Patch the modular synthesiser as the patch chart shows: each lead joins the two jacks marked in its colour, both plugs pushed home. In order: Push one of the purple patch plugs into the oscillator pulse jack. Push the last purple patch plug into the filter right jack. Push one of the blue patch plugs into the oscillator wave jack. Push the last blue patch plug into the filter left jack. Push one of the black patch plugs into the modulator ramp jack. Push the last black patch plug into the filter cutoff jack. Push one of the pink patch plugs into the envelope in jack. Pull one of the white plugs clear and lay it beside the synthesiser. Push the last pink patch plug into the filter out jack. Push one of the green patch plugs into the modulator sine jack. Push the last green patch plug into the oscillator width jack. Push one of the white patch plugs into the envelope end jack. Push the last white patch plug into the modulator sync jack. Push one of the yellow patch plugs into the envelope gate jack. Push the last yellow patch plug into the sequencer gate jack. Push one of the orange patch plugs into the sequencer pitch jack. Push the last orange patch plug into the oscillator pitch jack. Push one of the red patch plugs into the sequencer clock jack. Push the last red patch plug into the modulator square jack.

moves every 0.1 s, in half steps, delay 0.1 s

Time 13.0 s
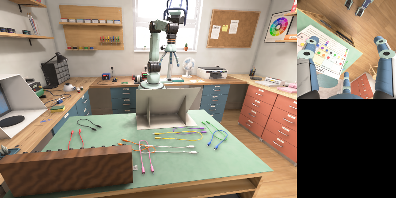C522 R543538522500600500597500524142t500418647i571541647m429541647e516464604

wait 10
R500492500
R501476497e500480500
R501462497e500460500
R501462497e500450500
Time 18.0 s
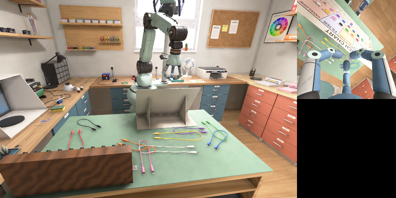C522 R535551446495599515595500533020t500481633i515509632m485509632e504464513

B528479494
B522483495
B515489496
B507495498
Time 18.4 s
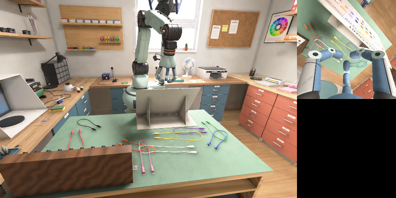C522 R525551431496599515595499531020t500482633i515509633m485509633e496464499

hold
hold
hold
hold
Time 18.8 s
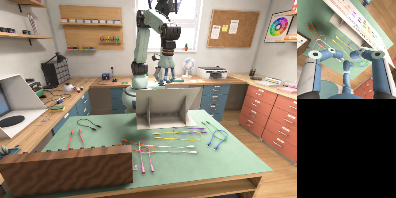C522 R524551430496599515595500530020t500482633i515509633m485509633e494464497

hold
hold
hold
R515514490501498502500
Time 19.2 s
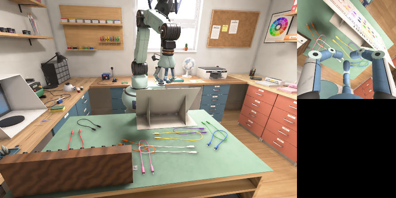C522 R524551429496599515595500530020t500482633i515509633m485509633e494464497

R530532477503496501500
R547552462505500497500
R558562454503506491500
R563570451502520482500
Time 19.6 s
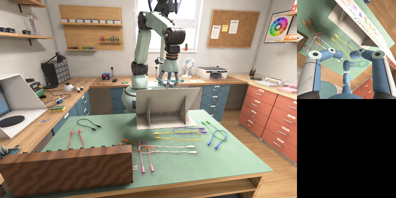C522 R530557425496598517595499531020t500482633i515509633m485509633e498469490

R565570453501536473500
R565570453503544469500
R565572453503546469500
R566574459504548471500
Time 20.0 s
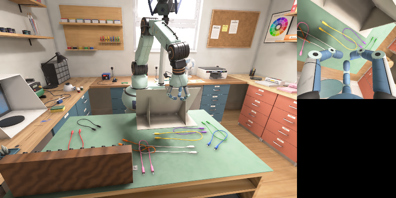C522 R545572415516597518598482510020t500482633i515509633m485509633e503479477

R568574468506546474500
R571578480510546476500
R573578496514546478500
R568576521516546481500
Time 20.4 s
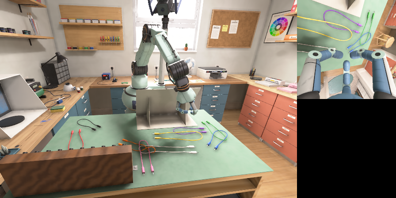C522 R560588408539591514590465476020t500482633i515509633m485509633e506489468

R567572544520544486500
R562570557522544490500
R555570562523544494500
R548572555520542498500
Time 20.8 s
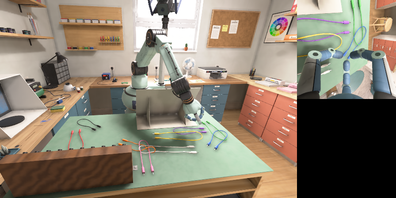C522 R576604416552584512573463443020t500482633i515509633m485509633e512494466

R541574542517536500500
R532562524513520501500
R520546511
R509524503
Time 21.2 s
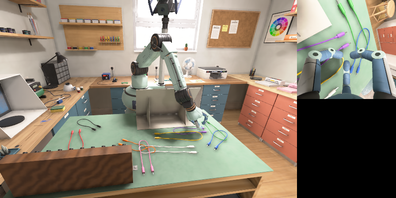C522 R585619425555583510557472423020t500482633i515509633m485509633e520501465

hold
hold
hold
R507510500500508500500
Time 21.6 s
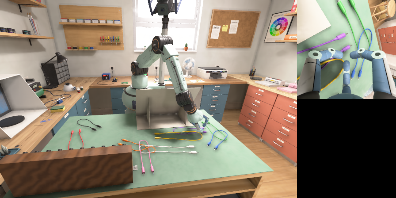C522 R586622425555583510557472422020t500482633i515509633m485509633e521503464

R514520503500516500500
R518526505500520500500
R518528505500520500500
R512528504500514500500
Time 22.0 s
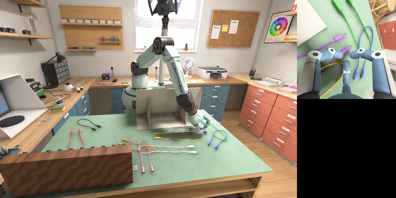C522 R589626425556583505549472417020t500482633i515509633m485509633e523505464

R506526501500508500500
R503524501
R503524501500502500500
R503524501t500499500
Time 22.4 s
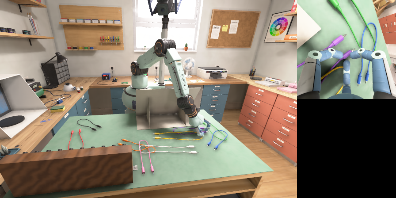C522 R590631426556583501542472414019t500483633i515509633m486509632e525507464

Rm498498501
Rm497497501
Rt500497502
R503520498t500503502i496497500m501495501
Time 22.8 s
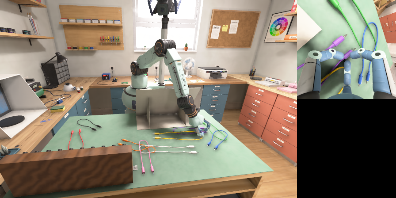C522 R590631426555583500542473413018t500484631i515509633m486511632e526507464

R503514498m502496501
R503508498t500504502i496497500
R504506499t500501501i498499500m503495500
Rt500499500i500501500m503495500
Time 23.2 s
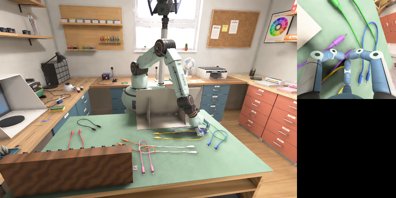C522 R590631426555583500542473413013t500486633i512507633m488510633e526507464

Ri501500500m503495500
Rm503495500
Rm501497500
Rt500502499i497498498m501497498
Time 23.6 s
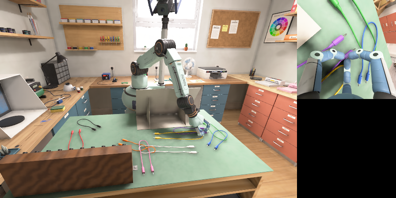C522 R590631425556583500542472414011t500486632i513507633m491507633e526507464

Rt500505498i493497496m504495496
Rt500508496i490495493m508493492
Rt500509494i489494492m511491490
Rt500510494
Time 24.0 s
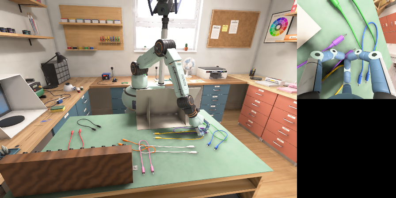C522 R590631425556583500542472414007t500487632i508505629m492508633e526507464

Ri494497498m511490490
hold
Rt500508495m510491491
Ri494497497m511490491
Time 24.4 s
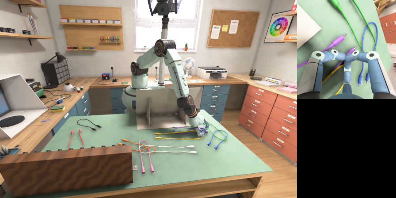C522 R590631426556583500542472414001t500489631i505502627m493507631e526507464

hold
Rt500509495
Ri493497496
R503502501i494498496m510491491
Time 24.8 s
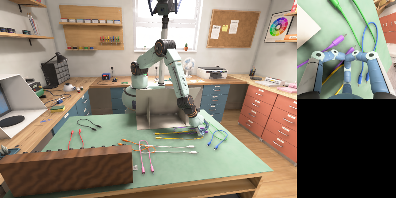C522 R590631425556583500542472414001t500489632i505501628m494507632e526507464

R503490501499498498500t500508495i495498497m509491492
R502470499t500507496i496499498m508492493
R504440492498500497500t500505497i498500500m506493495
R505416482495500496500i499500501m505493496
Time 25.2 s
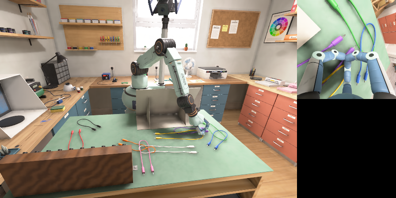C522 R591628425556583500542471414001t500490632i505502629m494507633e525505465

R506404474495500496500t500504498i500501501m504494497
R509400464495502496500t500503498m503495497
R512398458492502496500m504494496
R512400458491502497500t500504497m505494495
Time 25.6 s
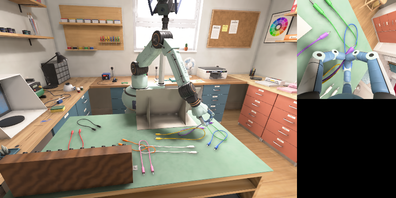C522 R592608420559581496540467415001t500490633i505502630m493507634e520494470

R513398462492502498500
R514392471492500498500i498500500
R513390486490500500500
R509392503490500500500
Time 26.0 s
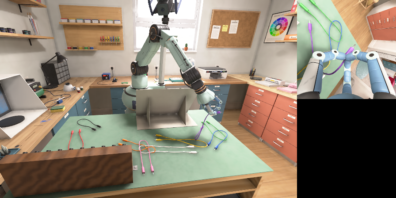C522 R595585411560579490539460417001t500490633i506502630m493507634e516486476

R509390513490500500500
R508392519491500501500
R506392523491500501500
R500394522492500503500
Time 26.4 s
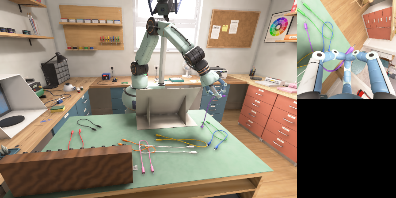C522 R597562413560579484539454420001t500490633i505502630m493507634e512475486

R489398522491502501500
R477406523491502501500
R466418521490504502500
R455430516490508502500
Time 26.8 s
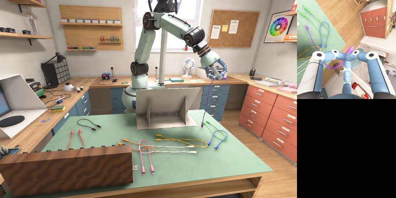C522 R594540418559578478538449423001t500490633i505502630m493507634e505467497

R446444513493514505500
R438452509497520509500
R429464503499526513500t500505497i498500499m506494495
R418474501501528516500i497499498m507494494
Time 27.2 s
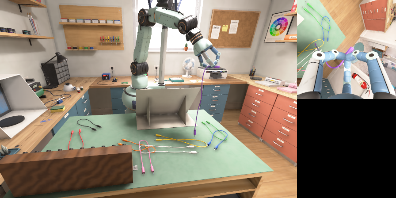C522 R583526421553578468533446422001t500490633i505502630m493507634e497461508

R406486495504530517500t500506497m507493494
R400500489505532518500
R397512484504532519500
R395516483504532519500
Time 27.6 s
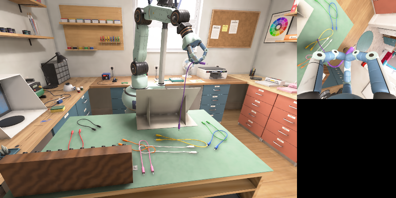C522 R562523420536584459520450416001t500490633i505502630m493507634e490458515

R394520484503534518500
R393522482501534519500
R394524481503530515500
R393524482505528511500
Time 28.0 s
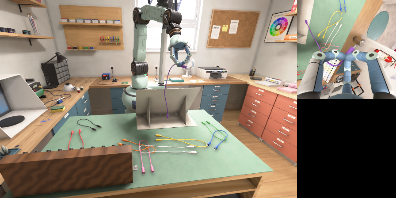C522 R539527416514588454505453412001t500490633i505502630m494507634e487457518

R394524484506526508500
R393524487505526507500
R392526488503526505500
R392526492506526505500
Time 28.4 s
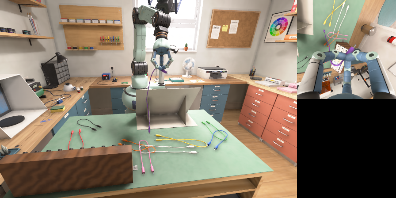C522 R515532412500590456490456411001t500490633i505502630m494507634e485457519

R394528498506526505500
R396530501506524505500
R395532507509524506500
R397534513509524506500
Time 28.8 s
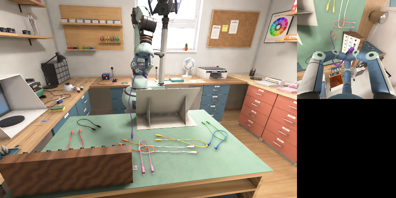C522 R492538411490591460475459412001t500490633i505502630m494507634e484457518

R399538516511524505500
R405542517511524505500
R413550514512526504500
R424558509513524501500
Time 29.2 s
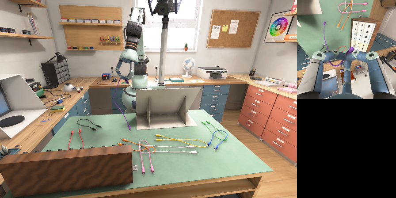C522 R470546415481593469460464415001t500490633i505502630m494507634e482457515

R429564503513522501500
R434566497516516501500
R440570491517510500500
R445572487519506499500
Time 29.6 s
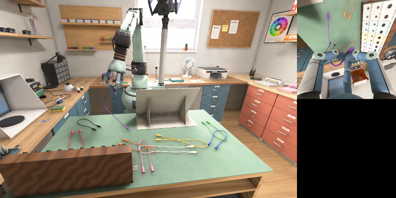C522 R454559416477596483448473419001t500490633i505502630m494507634e479461504

R454580476516504499500
R463586460512504499500t500504497i498500499m505494495
R464584445507504500500t500505497m506493495
R462576431503504501500i497499498
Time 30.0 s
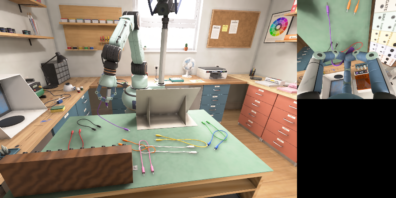C522 R444576411478597496444484419001t500490633i505502630m494507634e473470486

R458566422496504501500t500506496i496499498m507493494
R455554417492504503500
R454548413491504504500
R454548410488504504500
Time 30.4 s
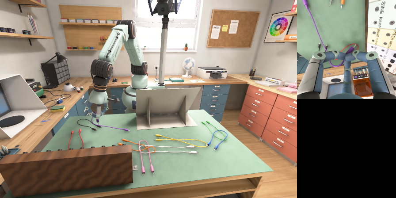C522 R435591395478597496441484421001t500490633i505502630m494507634e467485469

R460554418488502504500
R468562430
R481558452494500502500
R492546474
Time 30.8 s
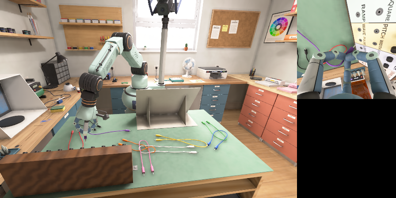C522 R426603377476597492440478423001t500490633i505502630m494507634e461502456

R499524491498500501500
R501508497t500504497i498500499m505494495
hold
hold
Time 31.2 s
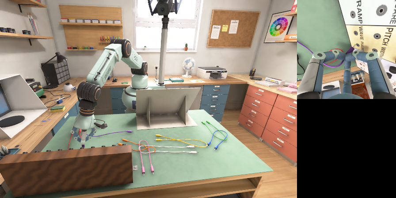C522 R425610374475597491440477423001t500490633i505502630m494507634e460508453

hold
hold
R495504493498498501500
R491506487
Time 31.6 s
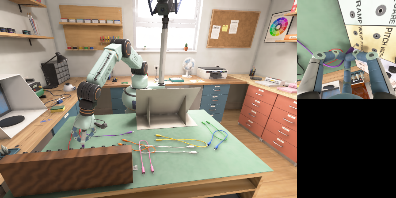C522 R425610374475596490440477423001t500490633i506502630m494507634e460508453

R493506490498500501500
hold
hold
hold
